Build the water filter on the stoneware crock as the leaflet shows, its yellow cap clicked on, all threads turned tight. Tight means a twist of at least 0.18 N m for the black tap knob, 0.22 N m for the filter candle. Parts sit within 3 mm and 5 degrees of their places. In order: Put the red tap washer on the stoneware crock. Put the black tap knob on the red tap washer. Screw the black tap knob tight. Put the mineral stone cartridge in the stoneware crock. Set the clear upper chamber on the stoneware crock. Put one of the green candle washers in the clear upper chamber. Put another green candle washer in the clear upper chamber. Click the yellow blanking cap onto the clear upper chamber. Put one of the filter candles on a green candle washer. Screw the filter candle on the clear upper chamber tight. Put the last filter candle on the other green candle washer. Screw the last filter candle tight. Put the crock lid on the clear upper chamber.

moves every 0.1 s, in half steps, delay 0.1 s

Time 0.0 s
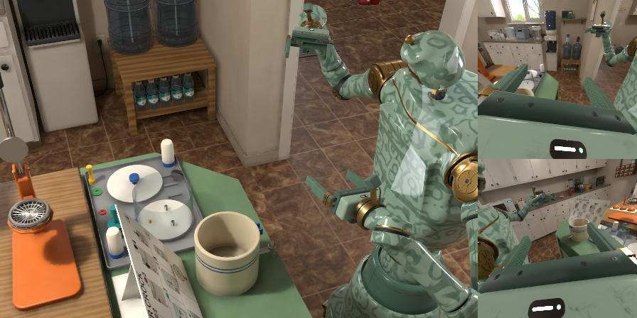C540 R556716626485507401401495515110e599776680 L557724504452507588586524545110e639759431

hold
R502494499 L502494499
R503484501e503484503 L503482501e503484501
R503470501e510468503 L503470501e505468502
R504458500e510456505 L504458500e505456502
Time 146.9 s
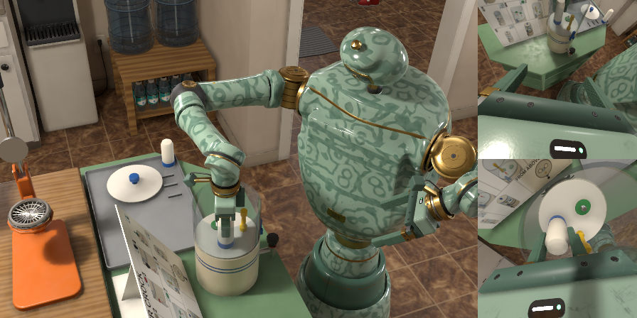C540 R499761497501600500508500600039e472711565 L582732474430567525534500594110e686726459

R499496498499608498500
R499496498499608498500
R499496498500608500500
R499496498500606500500
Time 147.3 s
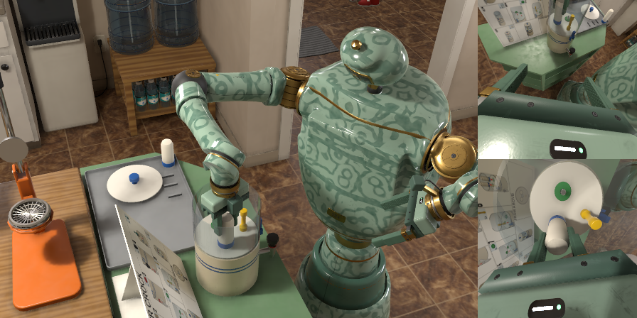C540 R499761497501600499579499561039e474703566 L582732474430567525534500594110e686726459

R499496498500608500500
R499496498498608501500
R499496498498608501500
R499496498497608499500
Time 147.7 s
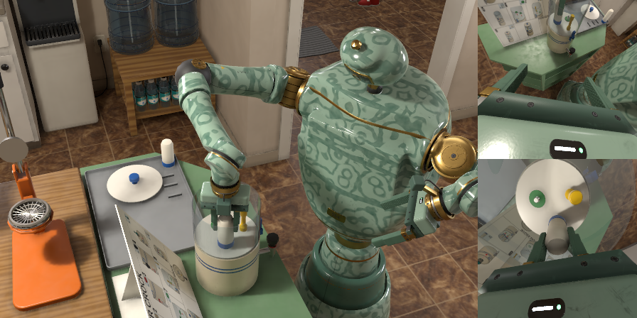C540 R499761497501600499598499482039e476695566 L582732474430567525534500594110e686726459

R499494498497608499500
R500494496499608498500
R500496496500606500500e514478497
R501496497498578501500
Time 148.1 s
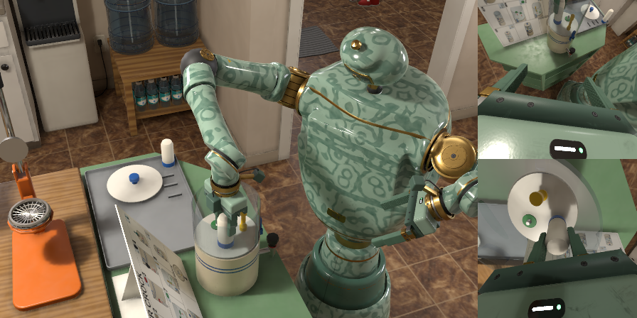C540 R499761497501600500553500415039e480687565 L582732474430567525534500594110e686726459

R499496498496534501500e499500503
hold
hold
R500500500500500500500
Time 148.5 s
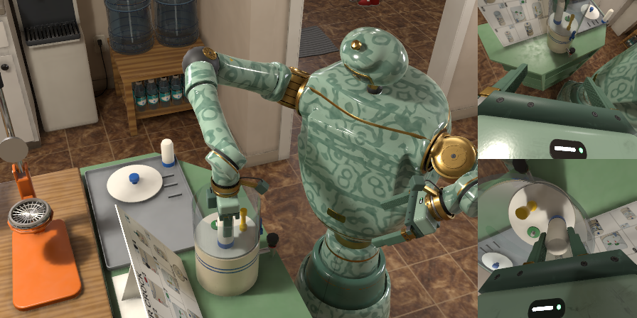C540 R499761497500600500519500402039e481687565 L582732474430567525534500594110e686726459

hold
hold
hold
hold
R500500500500500500500
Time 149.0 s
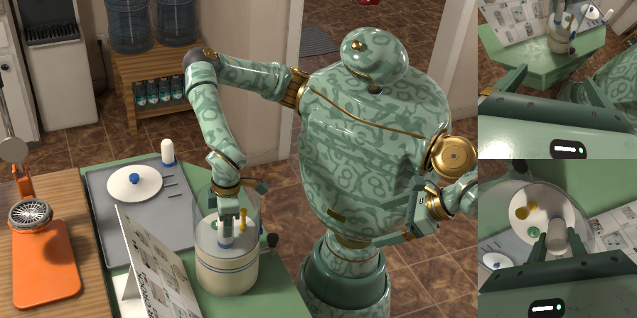C540 R499762497499600501518501402039e481686565 L582732474430566525534500594110e686726459

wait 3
R500498500500498500510
hold
hold
R501500502
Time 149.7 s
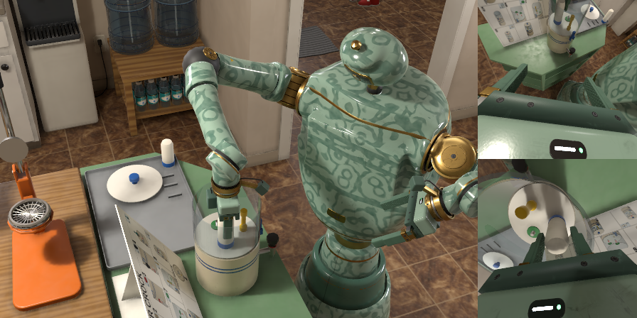C540 R499761497499600501519501402049e481686565 L582732474430567525534500594110e686726459

R501500502497486499500
R502498499497444499500
R501496497498408501500
R499498498500396500500
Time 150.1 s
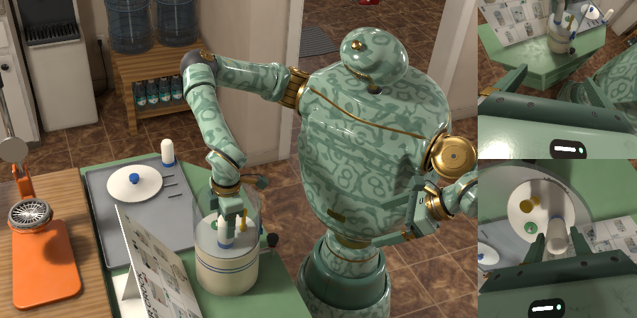C540 R499761497500600499546499411049e479689565 L582732474430566525534500594110e686726459

R500500500500394500500
R501500502501394502500
R501500502501394502500
R501500502500394500500
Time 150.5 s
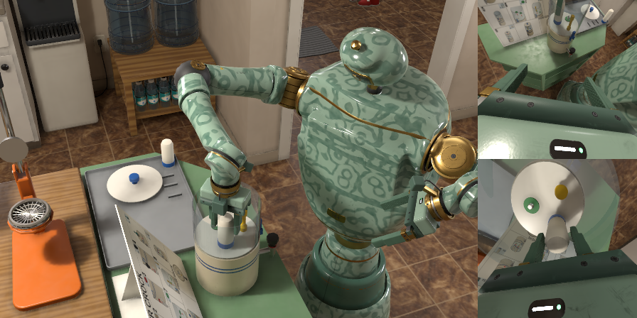C540 R499761497501600499596499473049e475697566 L582732474430567525534500594110e686726459

R501500502500394500500
R501500502498394501500
R501500502498396501500
R501500502501396502500
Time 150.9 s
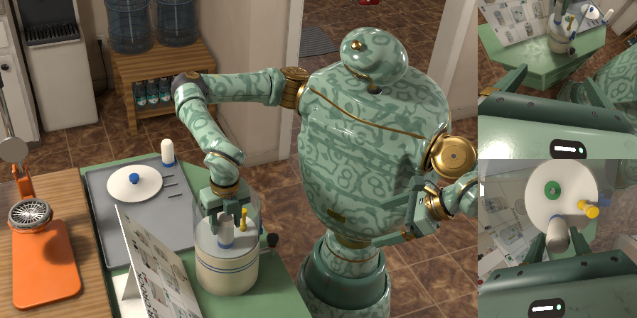C540 R499761497502600499585499552049e473705566 L582732474430567525534500594110e686726459

R501500502501394502500
R503502501500394500500
R500502500500394500500
R500500500498394501500
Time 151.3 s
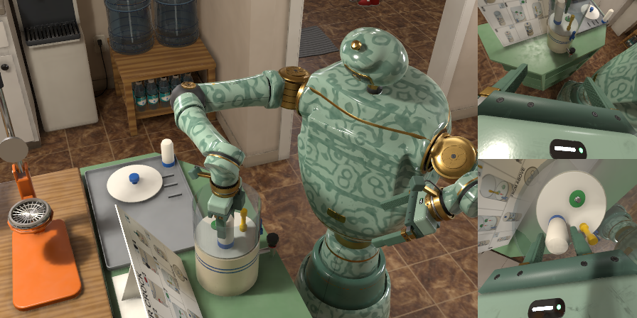C540 R499761497502600500520500598049e472713565 L582732474430567525534500594110e686726459

R501500502498396501500
R501500502501396502500
R501500502501394502500
R501500502500394500500
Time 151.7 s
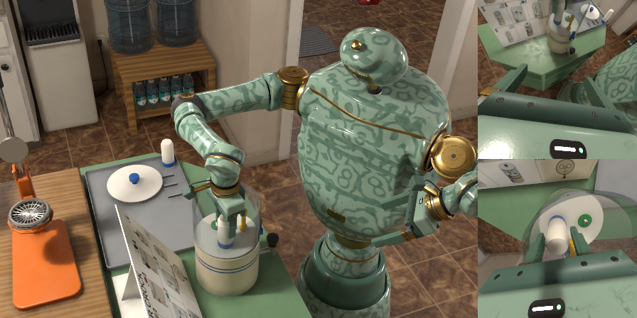C540 R499761497501600501442500582049e472720563 L582732474430567525534500594110e686726459

R501500502500396500500
R500500500500396500500
R500500500500408500500
R502500499500448500500
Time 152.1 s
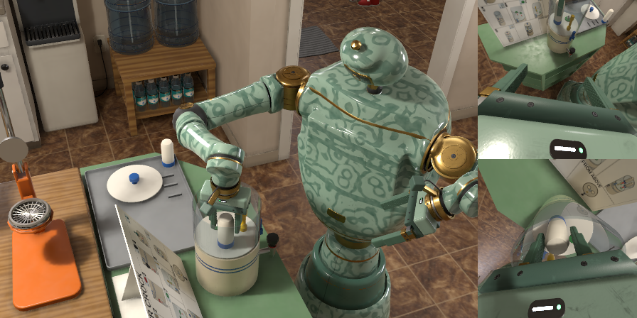C540 R499761497500600501401500515049e473727561 L582732474430567525534500594110e686726459

hold
hold
R499498503498502501460
R499498503498500501460
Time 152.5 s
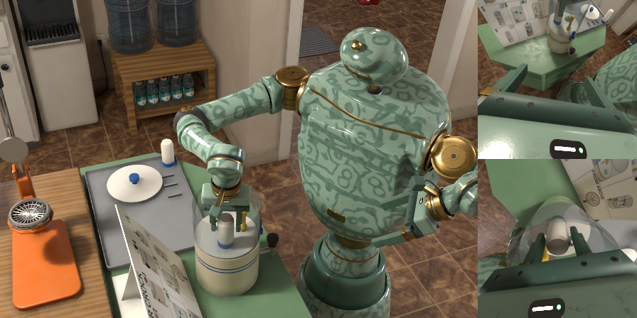C540 R499761497500600501400500501049e473729561 L582732474430567525534500594110e686726459

R501500502500500500460
R500500500500500500490
R500500500500514500490
R500500500500554500490
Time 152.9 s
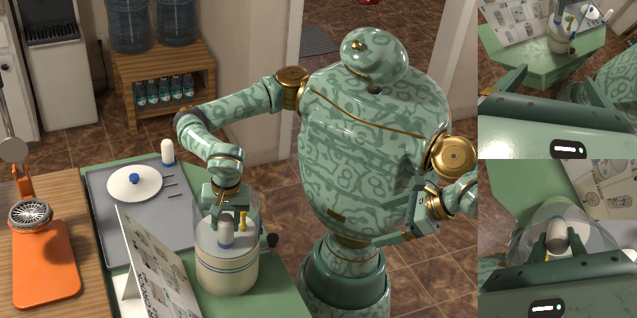C540 R499761497500600500400500502039e473729561 L582732474430567525534500594110e686726459

R500500500500588500500
R500500500500600500500
R500500500500600500500
R500498500500600500500
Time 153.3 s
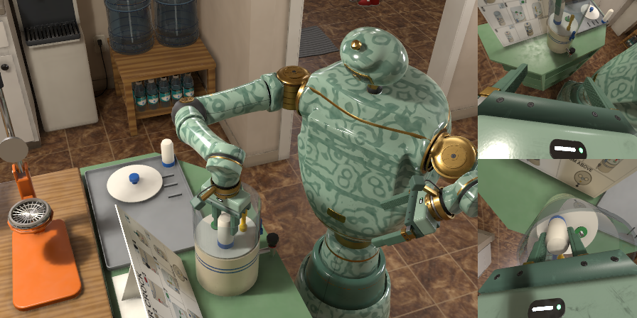C540 R499761497500600500422500563039e472723562 L582732474430567525534500594110e686726459

R500498500499602498500
R500498500499602498500
R500498500499602498500
R500498500499602498500
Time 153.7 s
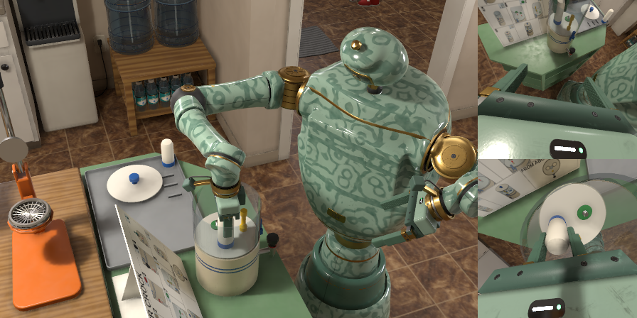C540 R499761497501600500490500599039e472715564 L582732474430567525534500594110e686726459

R500498500499602498500
R499498498499602498500
R499498498499602498500
R499496498499602498500
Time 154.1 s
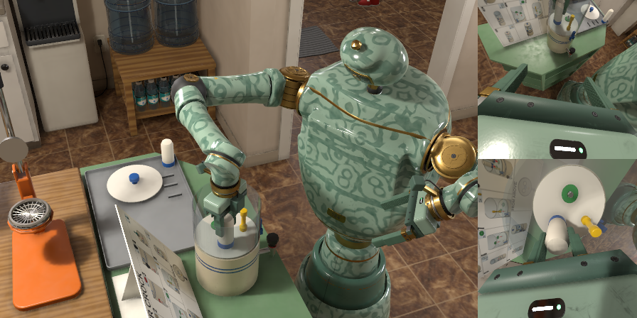C540 R499761497501600499563500577039e473707565 L582732474430566525534500594110e686726459

R499496498499602498500
R499496498499600498500
R499496498499602498500
R499496498499602498500
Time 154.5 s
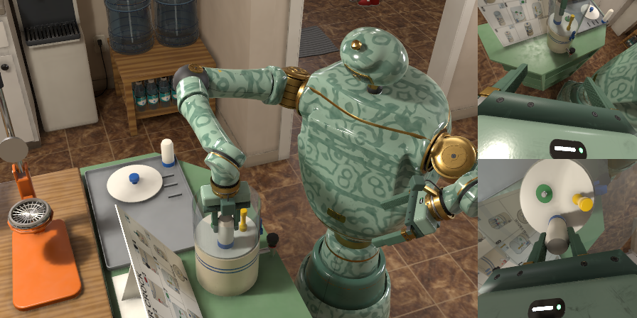C540 R499761497501600499600499509039e474700566 L582732474430566525534500594110e686726459

R499496498499600498500
R499496498499600498500
R501496497499598498500
R501496497499584498500
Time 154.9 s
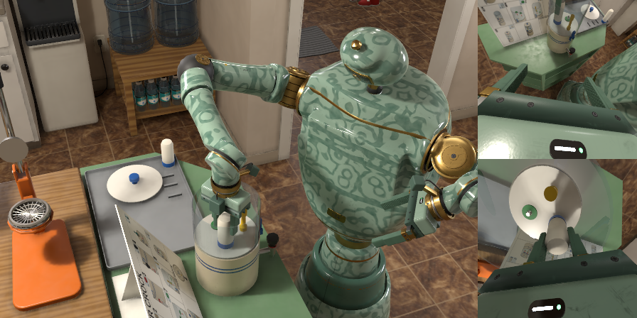C540 R499762497500600499577500437039e477692566 L582732474430567525534500594110e686726459

R501496497497568499500
R501496497497550499500
R501496497497534499500
R500496496497518499500
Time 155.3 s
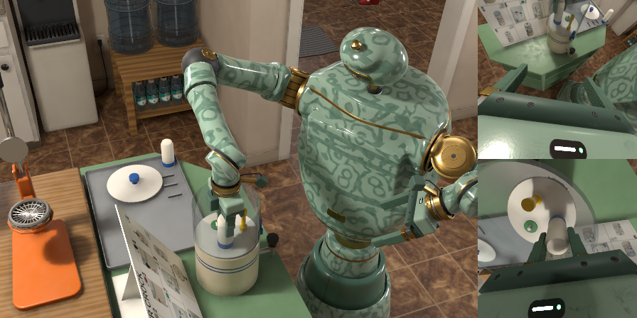C540 R499762497500600500540500408039e480687565 L582732474430567525534500594110e686726459

hold
hold
R500500500500500500500
hold
hold
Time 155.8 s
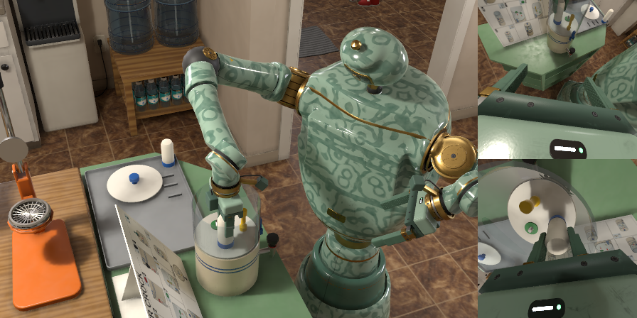C540 R499762497500600500536500407039e481686565 L582732474430567525534500594110e686726459

hold
R500500500500500500500
hold
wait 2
R498500501500500500510
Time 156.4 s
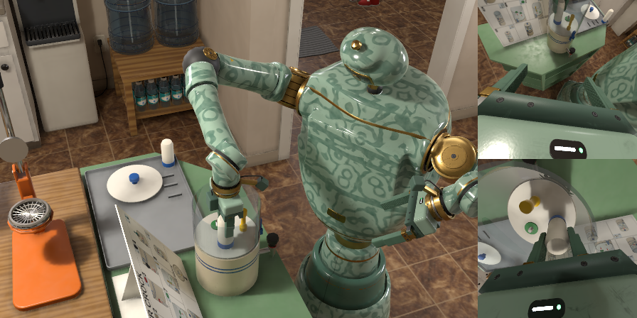C540 R499762497499600500536501407039e481686565 L582732474430567525534500594110e686726459

R498500501500500500509
hold
R503498501
hold
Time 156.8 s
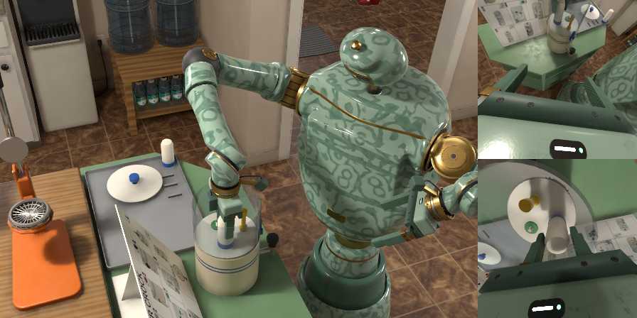C540 R499762497499600500536501407048e481686565 L582732474430567525534500594110e686726459

hold
hold
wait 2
R502474499497502499500
R501446497
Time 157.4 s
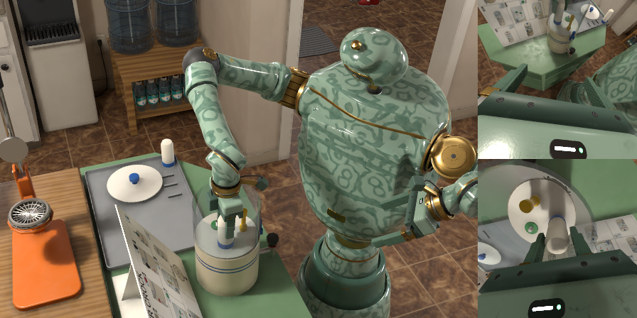C540 R499761497499600500536501407048e481686565 L582732474430567525534500594110e686726459

R500422500497496499500
R501408502500488500500
R500402511500480500500
R497408525500474500500
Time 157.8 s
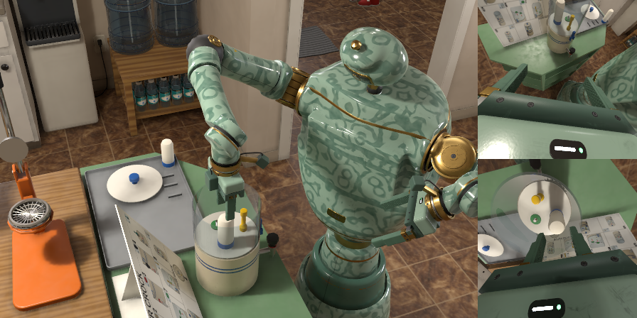C540 R499743497500600499541499409048e484680568 L582732474430566525534500594110e686726459

R488446558500470500500
R481488591500466500500
R477520603502468499500
R479536602503474501500
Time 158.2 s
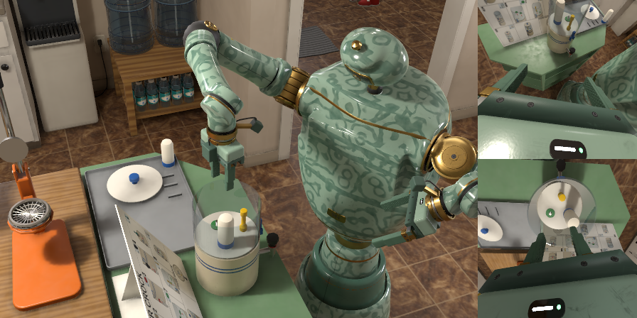C540 R496734512500600498562498421048e481678581 L582732474430566526534500594110e686726459

R482542599503476501500
R482542601502476499500
R480544601502476499500
R479544602502476499500
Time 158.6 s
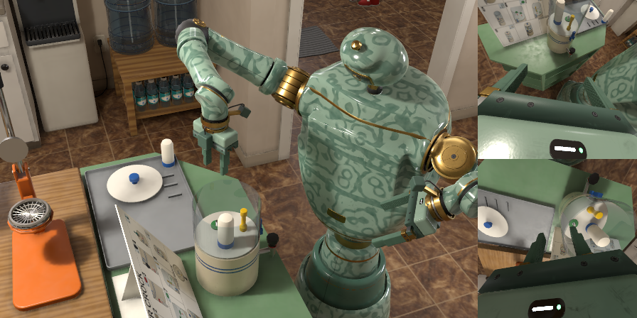C540 R491743534500600498575499434048e474687603 L582732474430566526534500594110e686726459

R478546600503476501500
R475546599503474501503
R471546599502474499500
R466546596502476499500
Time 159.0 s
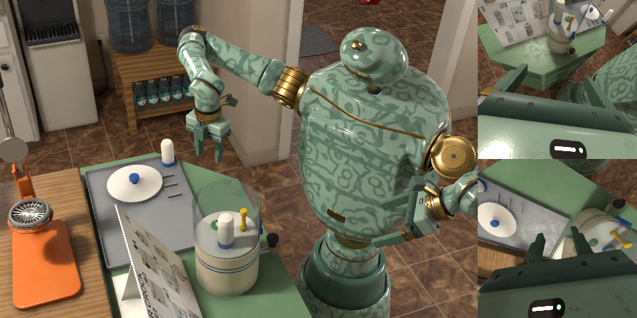C540 R486752555500600498587499450051e473704625 L582732474430566526534500594110e686726459

R460546594503476501500
R459546590503476501500
R452548589503476501500
R449546587503476501500e556562554
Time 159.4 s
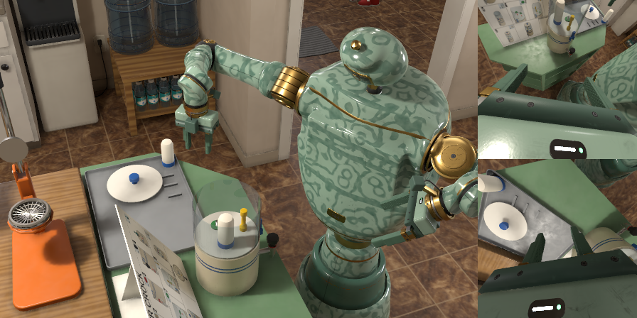C540 R476762575501600497594498467051e481725644 L582732474430566526534500594110e686726459

R448546588504476500500e557546549
R446546589503476501500e559542542
R445546587503476501500e551534532
R447546586503476503500e546532525
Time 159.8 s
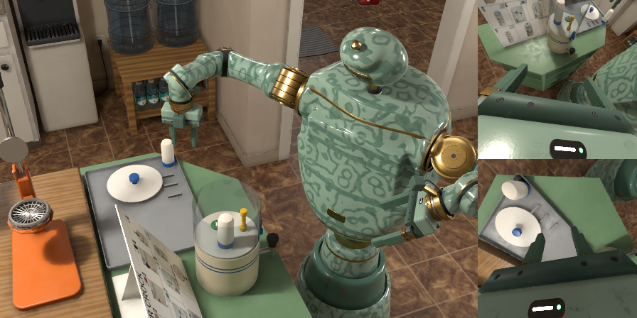C540 R464772594501600498599498485051e494738655 L582732474430566525534500594110e686726459

R447546586503476501500
R448546584503476501500
R460538569501480502500e524526506
R471526549501486502500e516520503
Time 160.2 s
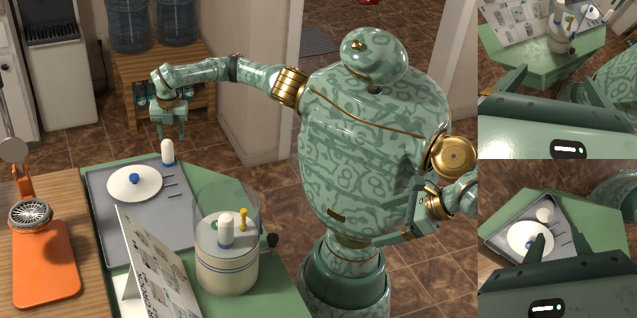C540 R453781611501600498600499504051e503746659 L582732474430567525534500594110e686726459

R485514527
hold
hold
hold
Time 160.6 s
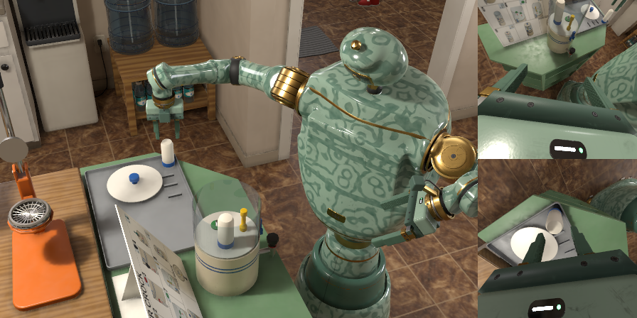C540 R450784616501600499600499508051e505748659 L582732474430567525534500594110e686726459

R495518504503500501500
R489536506
R493540505
R499536503501500502500e510530492
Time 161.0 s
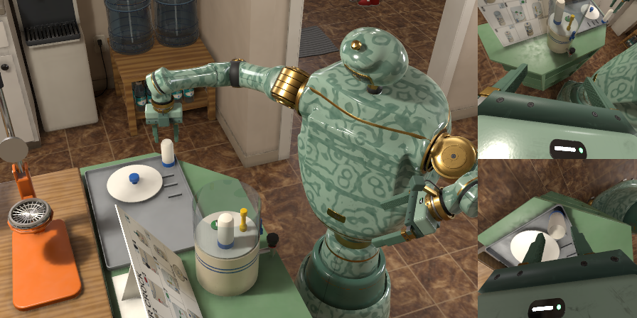C540 R448789617500600500600500508051e505750659 L582732474430567525534500594110e686726459

R503536501e509530490
R502534499e510526492
R500528500e505520492
R500520500
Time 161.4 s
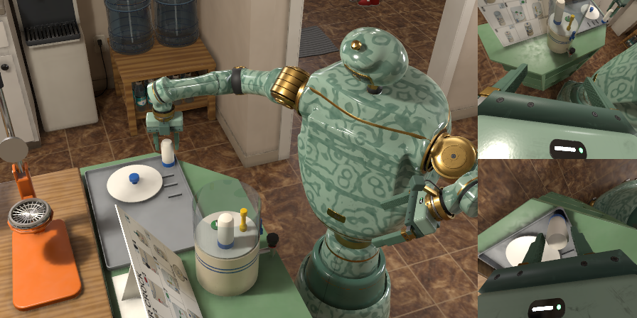C540 R448797617500600500600500508051e507756657 L582732474430567525534500594110e686726459

hold
R502502499
hold
R500500500500500500460
